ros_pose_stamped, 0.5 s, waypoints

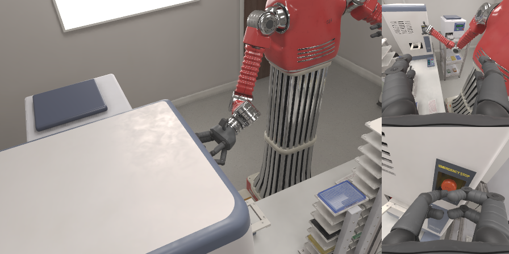R 430 -744 1293, 26 -93 -27, -92 -32 23, 0, tips 0 0 147, 18 11 108, -18 11 108, -18 -12 108. L 354 94 1471, -21 -93 -29, -97 23 -1, 126, tips 18 74 147, 18 -74 147, -18 -74 147, -18 74 147. Camera 1167 -1024 2047, -74 26 -62, 40 91 -9
right_pose: {position: {x: 0.4305, y: -0.7443, z: 1.2927}, orientation: {x: 0.689, y: -0.402, z: 0.433, w: 0.421}}
right_gripper: {position: 0.0000}
right_thumb: {thumb_x: 0.0004, thumb_y: -0.0004, thumb_z: 0.1468}
right_index: {index_x: 0.0184, index_y: 0.0111, index_z: 0.1082}
right_middle: {middle_x: -0.0184, middle_y: 0.0114, middle_z: 0.1084}
right_ring: {ring_x: -0.0184, ring_y: -0.0115, ring_z: 0.1079}
left_pose: {position: {x: 0.3537, y: 0.0936, z: 1.4706}, orientation: {x: 0.495, y: -0.631, z: 0.376, w: 0.464}}
left_gripper: {position: 0.1261}
left_thumb: {thumb_x: 0.0184, thumb_y: 0.0740, thumb_z: 0.1466}
left_index: {index_x: 0.0184, index_y: -0.0741, index_z: 0.1465}
left_middle: {middle_x: -0.0184, middle_y: -0.0741, middle_z: 0.1465}
left_ring: {ring_x: -0.0184, ring_y: 0.0741, ring_z: 0.1465}

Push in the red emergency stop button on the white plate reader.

right_pose: {position: {x: 0.4302, y: -0.7570, z: 1.2942}, orientation: {x: 0.688, y: -0.401, z: 0.433, w: 0.421}}
right_thumb: {thumb_x: 0.0004, thumb_y: -0.0003, thumb_z: 0.1468}
right_index: {index_x: 0.0184, index_y: 0.0110, index_z: 0.1081}
right_middle: {middle_x: -0.0184, middle_y: 0.0115, middle_z: 0.1084}
right_ring: {ring_x: -0.0184, ring_y: -0.0115, ring_z: 0.1084}
left_pose: {position: {x: 0.3536, y: 0.0937, z: 1.4706}, orientation: {x: 0.495, y: -0.631, z: 0.376, w: 0.464}}
